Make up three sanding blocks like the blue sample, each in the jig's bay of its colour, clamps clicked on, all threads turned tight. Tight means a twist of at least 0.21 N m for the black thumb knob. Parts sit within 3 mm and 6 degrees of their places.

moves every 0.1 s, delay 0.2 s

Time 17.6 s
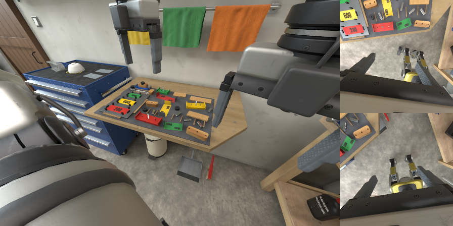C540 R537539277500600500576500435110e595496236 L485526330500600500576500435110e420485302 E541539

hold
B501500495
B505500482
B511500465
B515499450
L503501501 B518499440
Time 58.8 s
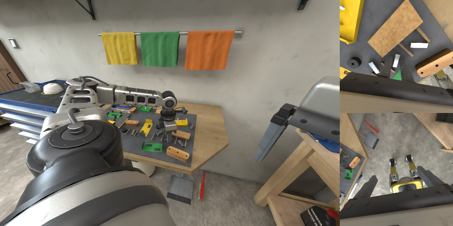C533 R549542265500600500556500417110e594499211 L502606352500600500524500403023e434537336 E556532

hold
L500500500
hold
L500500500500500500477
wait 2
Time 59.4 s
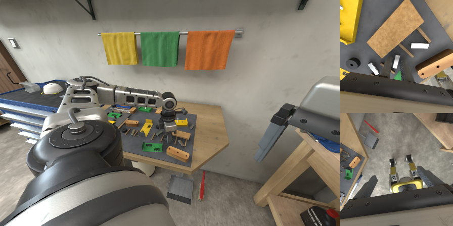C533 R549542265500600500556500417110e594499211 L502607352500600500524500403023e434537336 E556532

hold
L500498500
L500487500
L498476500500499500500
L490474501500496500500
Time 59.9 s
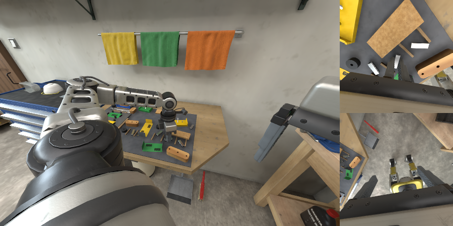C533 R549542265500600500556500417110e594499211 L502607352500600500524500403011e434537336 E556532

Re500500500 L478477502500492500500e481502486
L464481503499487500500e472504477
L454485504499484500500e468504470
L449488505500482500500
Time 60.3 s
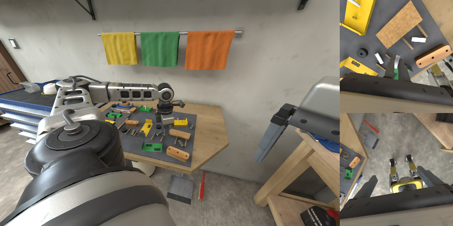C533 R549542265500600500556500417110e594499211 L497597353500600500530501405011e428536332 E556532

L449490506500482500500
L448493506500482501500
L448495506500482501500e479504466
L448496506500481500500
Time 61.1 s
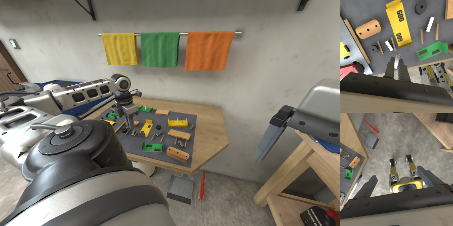C533 R549542266500600500556500417110e594499211 L454590358501600500575499434011e406539303 E556532

L449501505500482500500e495505483
L453504505500483501500
L458506505500485501500
L470508503501489501500
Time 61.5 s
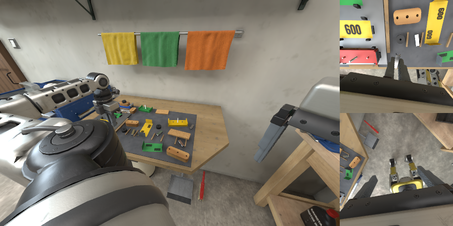C533 R549542265500600500556500417110e594499211 L429589360501600499592499460011e403539293 E556532

L482509502501494500500
L492507501500497500500
L498505501
hold
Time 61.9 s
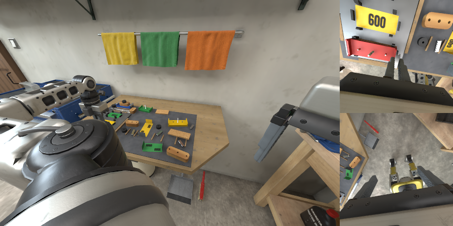C533 R549542266500600500556500417110e594499211 L417592361500600500596500473011e402540291 E556532

L501501500
hold
hold
hold
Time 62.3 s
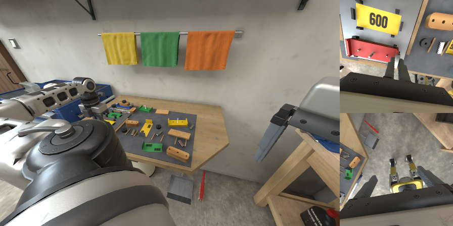C533 R549542265500600500556500417110e594499211 L417594362500600500596500474011e402540291 E556532

L500504499
L500508499501500500500
L500509500
L500508500
L500508500
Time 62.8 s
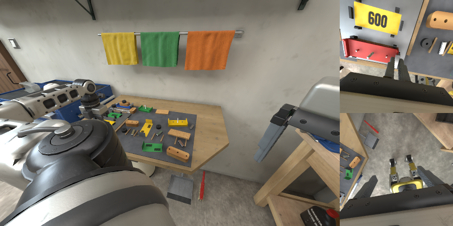C533 R549542266500600500556500417110e594499211 L417596361500600501596500474011e402541290 E556532

L500507500
L500506501
L500505500
L500506500
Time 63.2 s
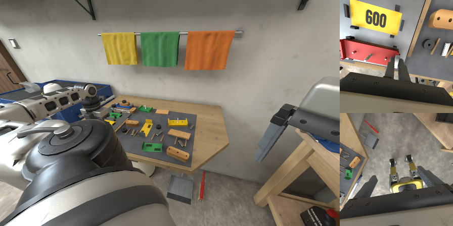C533 R549542266500600500556500417110e594499211 L417599362500600501596500474011e402541291 E556532

L500506500
L500506500500500500500
hold
L500503500
L500500500
L501498500
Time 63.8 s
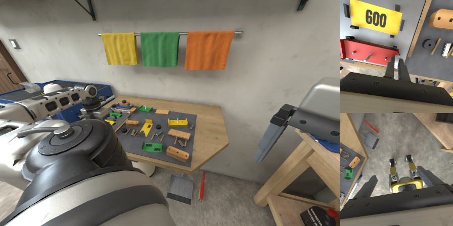C533 R549542266500600500556500417110e594499211 L417599362500600501596500474011e402541291 E556532

hold
L500498500
hold
hold
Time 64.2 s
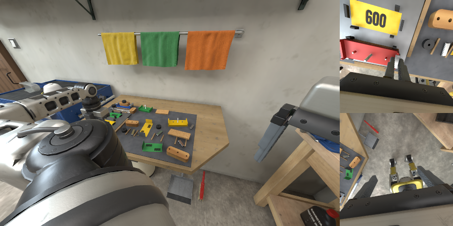C533 R549542265500600500556500417110e594499211 L417599361500600501596500474011e402541290 E556532

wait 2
L500501500
hold
L500501500
L500501500
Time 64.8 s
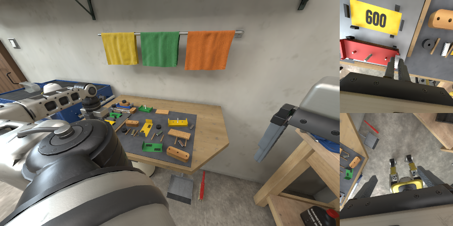C533 R549542265500600500556500417110e594499211 L417599361500600501596500474011e402541290 E556532

hold
hold
L500501500500500500510
hold
hold
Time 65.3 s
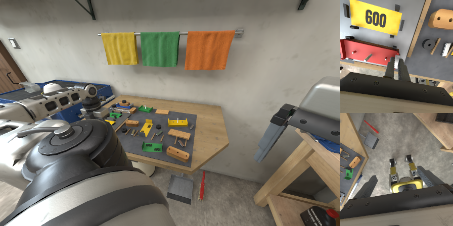C533 R549542266500600500556500417110e594499211 L417599361500600501596500474021e402541290 E556532

hold
L500495500
L500487500
L505483500500501500500e500498501
L515483500500502500500e501498505
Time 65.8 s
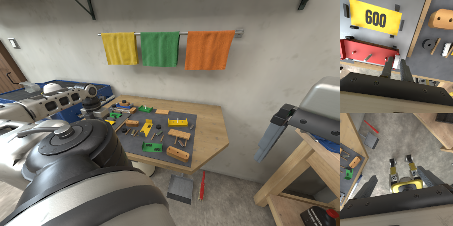C533 R549542265500600500556500417110e594499211 L417599361500600501596500474021e402541290 E556532

L529487501500504500500e502497509
L542491502500507500500e504499515
L549494502500508500500
L551497501499508500500
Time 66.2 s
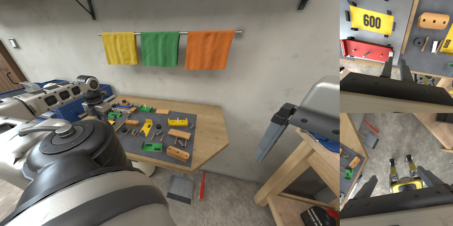C533 R549541265500600500556500417110e594499211 L424591362500600501596500470021e403539292 E556532

L552499501499509500500
L553500501500509500500e513500530
L552502501500508499500e515502531
L552503501500508499500
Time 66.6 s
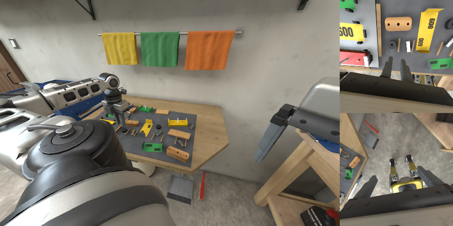C533 R549542266500600500556500417110e594499211 L448590362499600500590501457021e407539305 E556532

L552504501500509500500
L552505502500509500500
L548508502500508499500
L543509501500507499500
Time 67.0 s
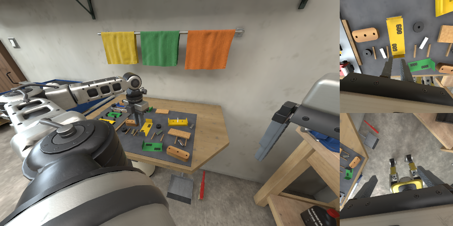C533 R549541265500600500556500417110e594498211 L471591363499600500584501446021e416537320 E556532

L534510501500505500500
L522511501500503500500
L512510501500502499500
L504506500
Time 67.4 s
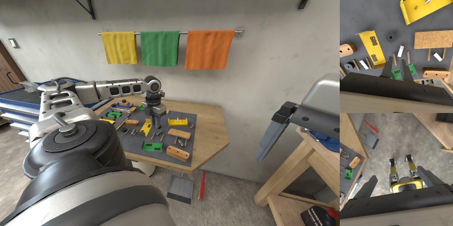C533 R549541265500600500556500417110e594498211 L488595363499600500579501438021e425536330 E556532

L500503500
L499502500
hold
hold
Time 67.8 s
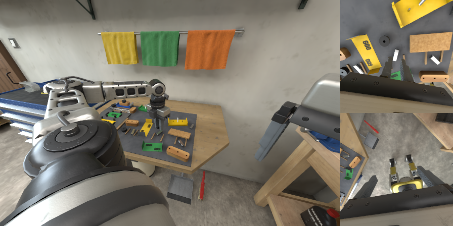C533 R549541265500600500556500417110e594498211 L490597363500600500578500437021e426536330 E556532

hold
hold
L500505501500501501496
L500511501
L500515501500501500500
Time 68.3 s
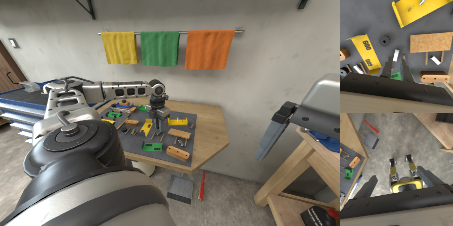C533 R549541266500600500556500417110e594498211 L490598363500600500578500437017e426536331 E556532

L500515501
L500514500
L500511500
L500507500
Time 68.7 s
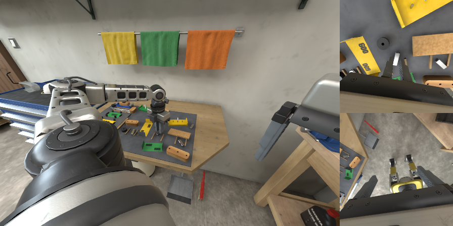C533 R549541265500600500556500417110e594498211 L490605364500600500577500436017e427536331 E556532

hold
L500501500
hold
hold
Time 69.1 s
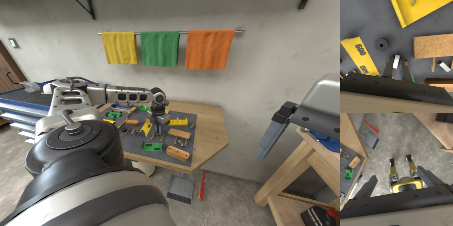C533 R549541265500600500556500417110e594498211 L490607364500600500577500436017e427536331 E556532

L500500500500500500483
hold
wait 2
L500495500
L500486500
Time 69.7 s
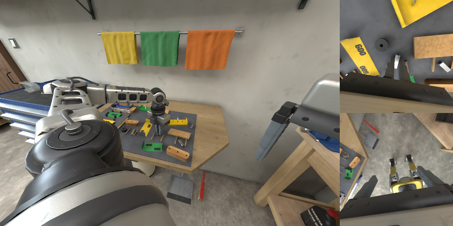C533 R549541265500600500556500417110e594498211 L490607364500600500577500436011e427536331 E556532

L495479500
L486478501500499500500
Re501500500 L472480502500497500500e481503482
L460482502500495500500e476505475
